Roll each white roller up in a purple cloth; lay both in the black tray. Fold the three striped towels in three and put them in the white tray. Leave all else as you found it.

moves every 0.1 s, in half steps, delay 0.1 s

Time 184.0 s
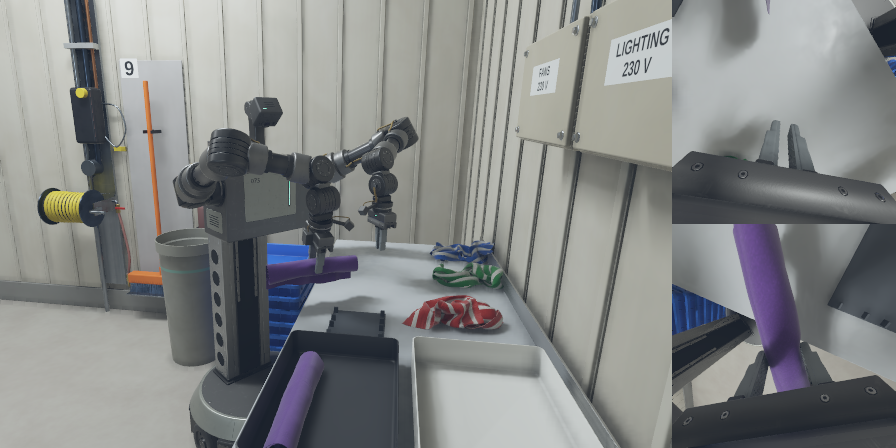C515 R486610547489597523540526412044e433525520 L539611594500600500458500591012e559518647

B500500493
B500500491
B500500488
B500500487
B500500486
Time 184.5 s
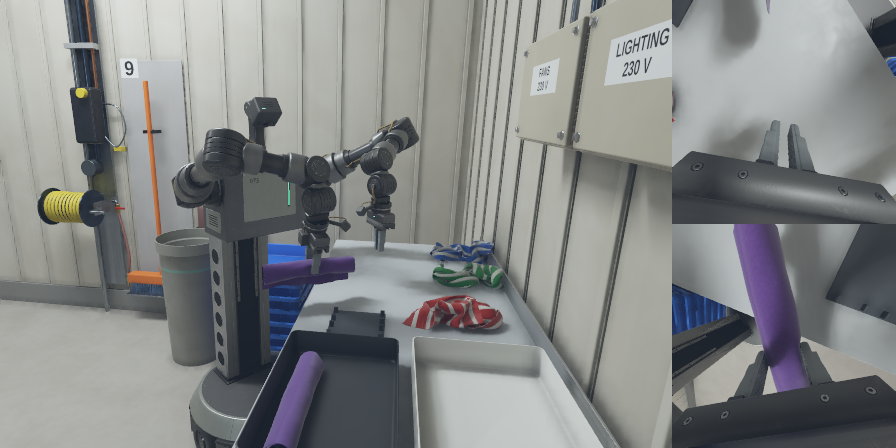C515 R482610545490597524537526411044e428525519 L537611590500600500461500592012e559518642

B500500485
B500500483
B500500483
B500500483
B500500483
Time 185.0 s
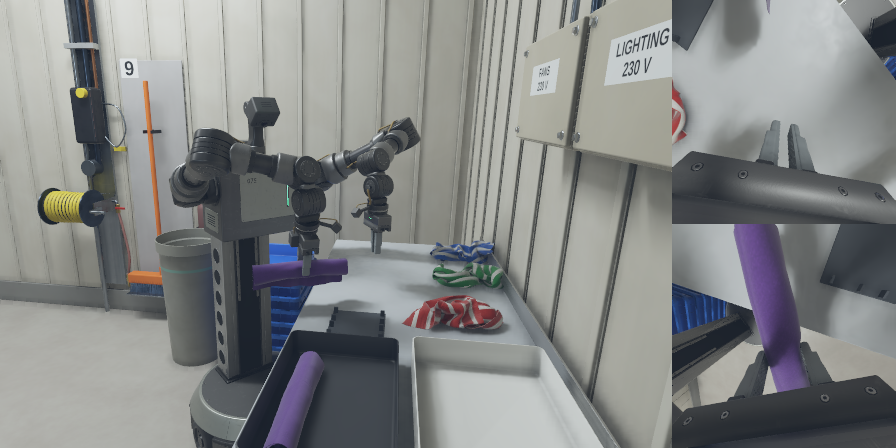C515 R476610542491597524532526409044e421525519 L533611583500600500467500594012e559518634

B500500482
B500500483
B500500484
B500500485
B500500486
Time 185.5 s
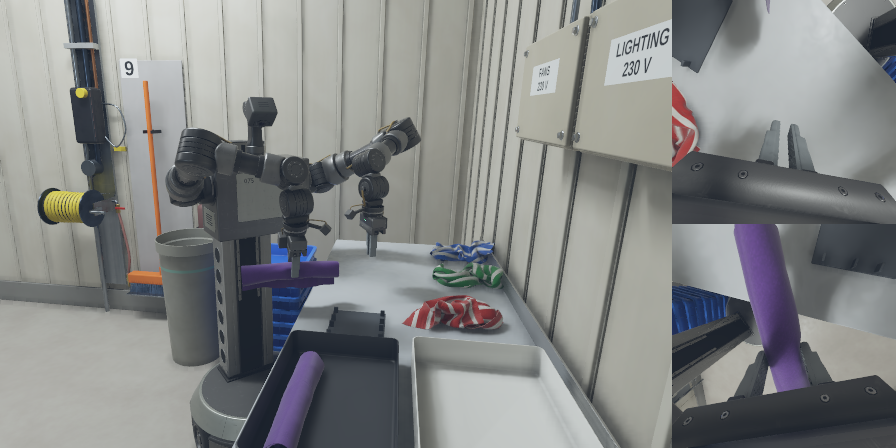C515 R469610539493597525526526407044e412525519 L529611576500600500473500596012e558518625

B500500488
B500500490
B500500491
B500500493
B500500495
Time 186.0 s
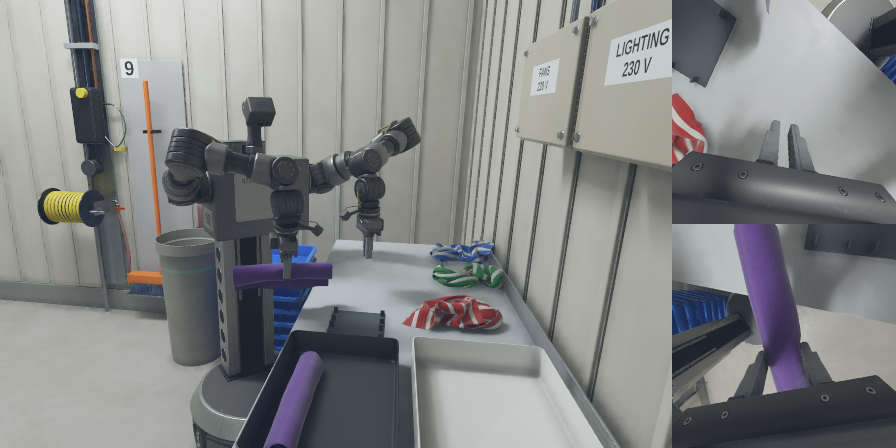C515 R465610537494597525523526406044e408525520 L526611572500600500477500597012e557518620

hold
hold
B500500498
B500500496
B500500494
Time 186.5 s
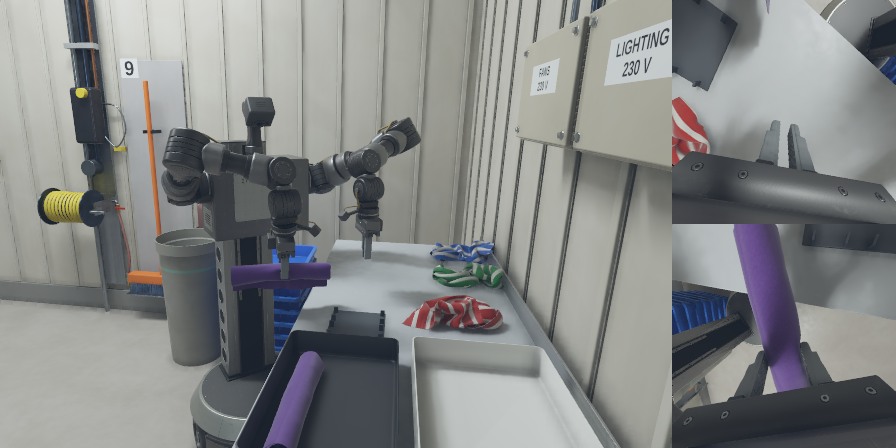C515 R463610536494597525522526406044e406525520 L525611571500600500478500597012e556518619

B500500492
B500500490
B500500488
B500500486
B500500485
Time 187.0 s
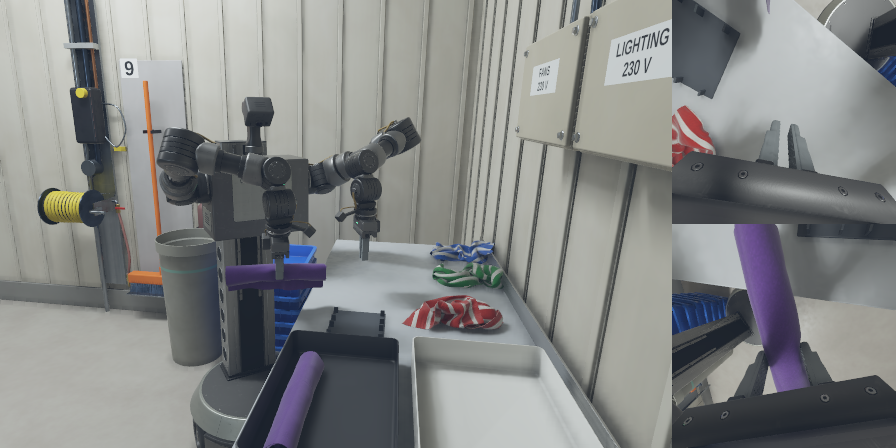C515 R459610535495597525518526405044e401525521 L522611567500600500481500598012e555518614

B500500484
B500500483
B500500483
B500500483
B500500483
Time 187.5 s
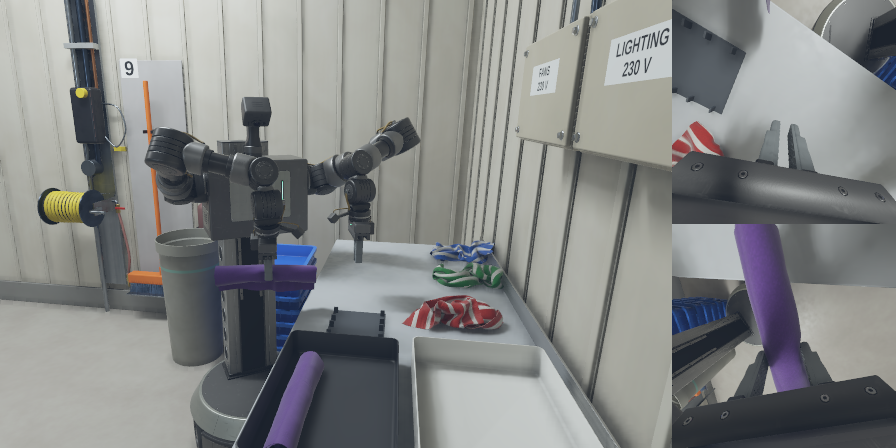C515 R452610533497597526512526404044e393525522 L517611561500600500487500599012e553518605

B500500483
B500500484
B500500484
B500500485
B500500487
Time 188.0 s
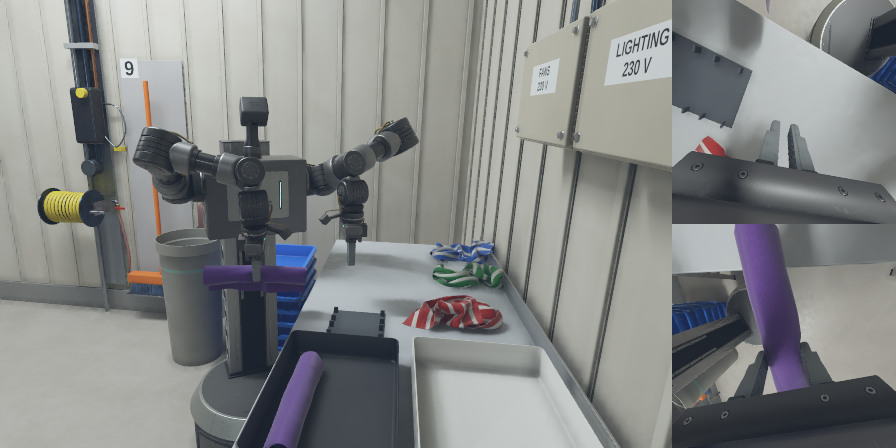C515 R445610531498597526506526404044e386525524 L511611556500600500493500600012e550518598

B500500489
B500500490
B500500492
B500500494
B500500496
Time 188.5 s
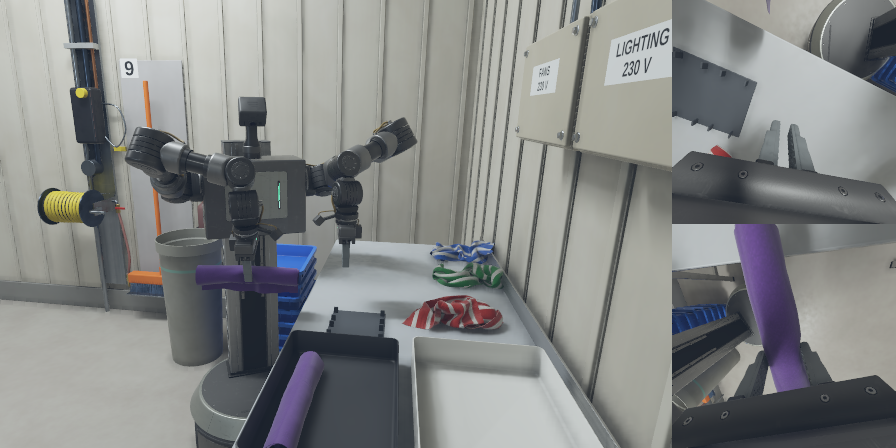C515 R441610530499597526503526403044e382525525 L508611552500600500497500600012e548518593

hold
B500500499
B500500497
B500500495
B500500493
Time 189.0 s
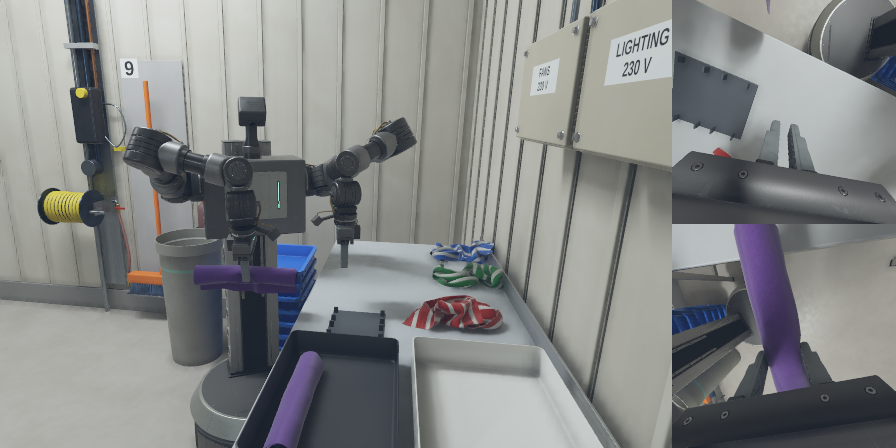C515 R440610530499597526502526403044e380525526 L507611551500600500498500600012e547518592

B500500491
B500500489
B500500487
B500500486
B500500485
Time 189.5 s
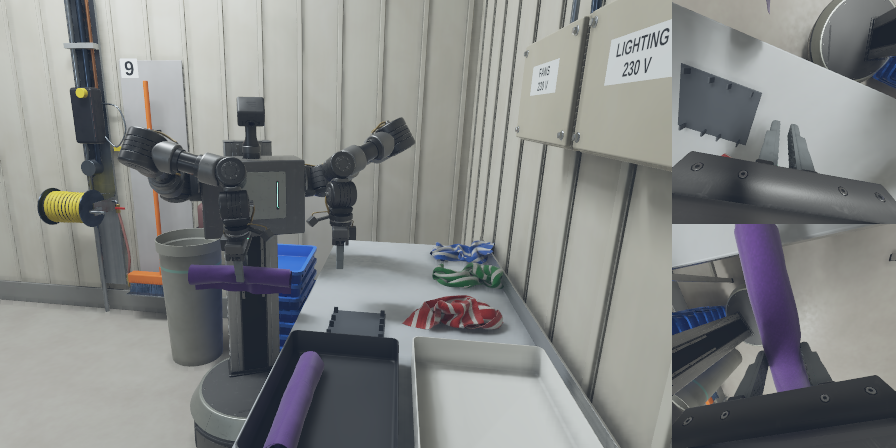C515 R435610530500597526498526403044e375525528 L503611548500600500502500600012e545518586

B500500484
B500500483
B500500483
B500500483
B500500482
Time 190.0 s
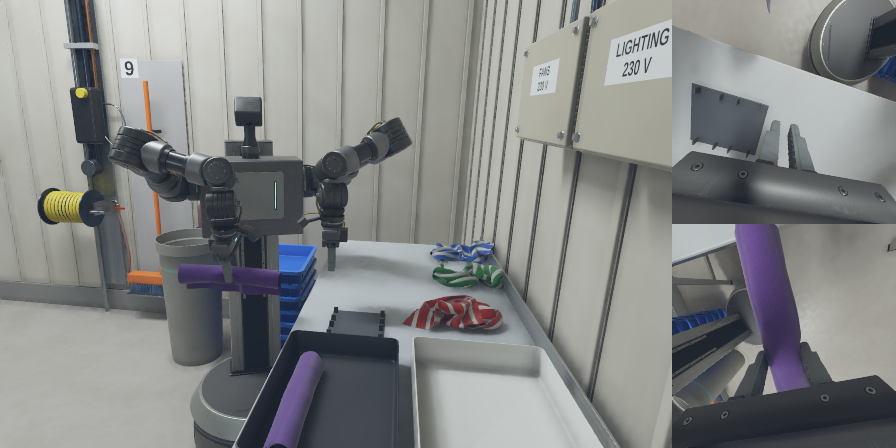C515 R428610529502597526492526404044e368525531 L497611543500600500508500600012e541518579

B500500483
B500500484
B500500485
B500500486
B500500487
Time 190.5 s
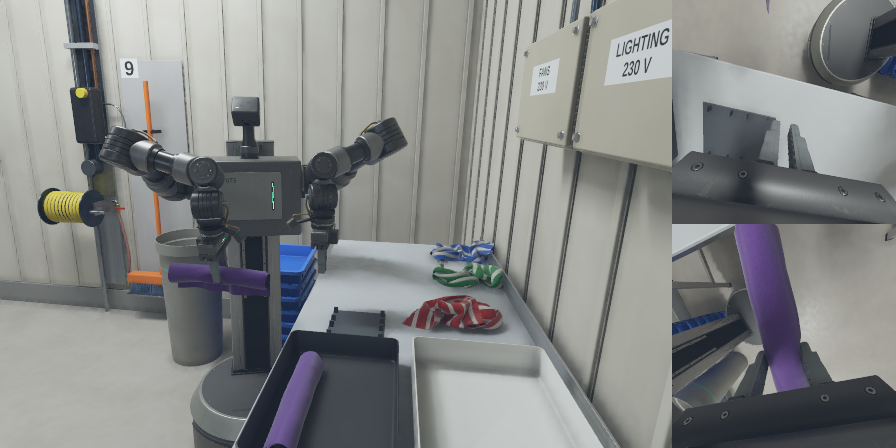C515 R420610529504597526486526404044e361525534 L490611539500600500514500599012e536518572

B500500489
B500500491
B500500493
B500500495
hold
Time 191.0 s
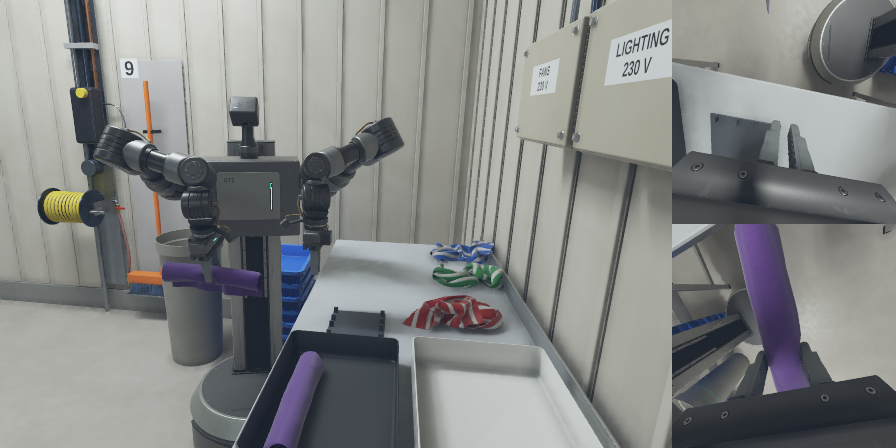C515 R416610529504597525483526405044e357525536 L486611536500600500518500598012e534518568

B500500499
B500500497
B500500493
B500500488
B500500484
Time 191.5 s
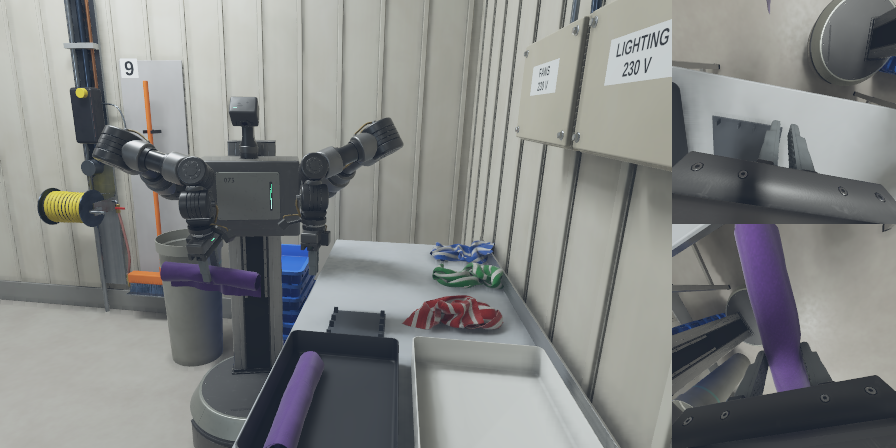C515 R414610529505597525481526405044e355525537 L485611535500600500519500598012e532518566

B500500481
B500500479
R498498502 L498498500 B500500477
B500500474
B500500473
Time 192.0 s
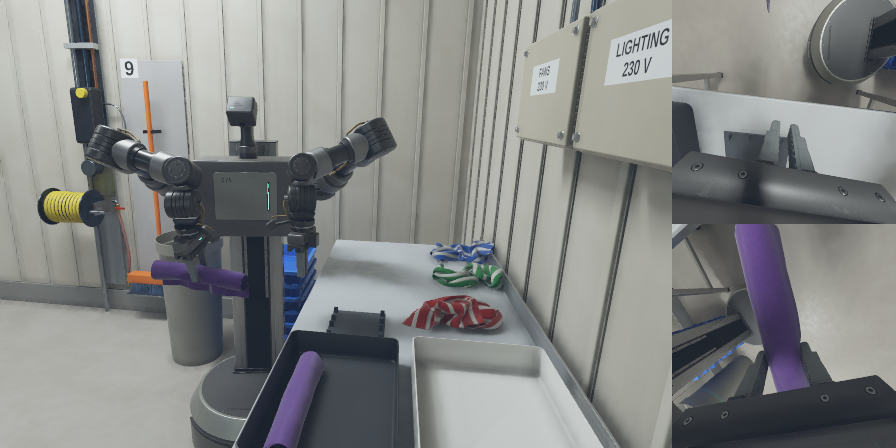C515 R405610530507597525474526407044e346525543 L475610531500600500527500596012e525518557

B500500472
B500500473
B500500474
B500500475
B500500477
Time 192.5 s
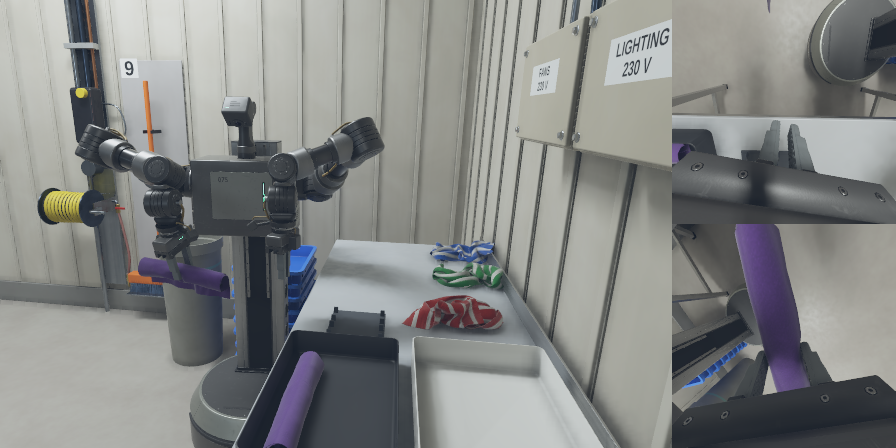C515 R393610532509597524465526410044e336525551 L463610526500600500536500593012e515518547

B500500479
B500500483
R502498500 L502500500 B500500486
B500500490
B500500494
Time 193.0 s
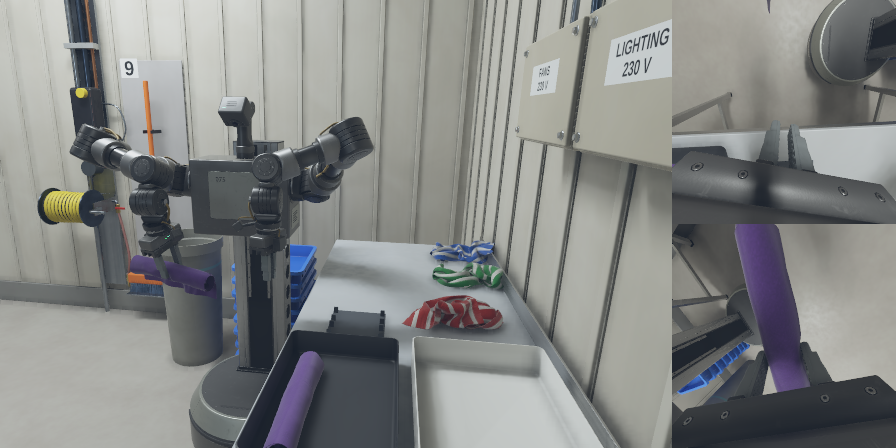C515 R385610534511597523459526413044e330525557 L455610523500600500543500590012e509518542

hold
B501500500
B503500500
B504500500
L500500500 B506500500
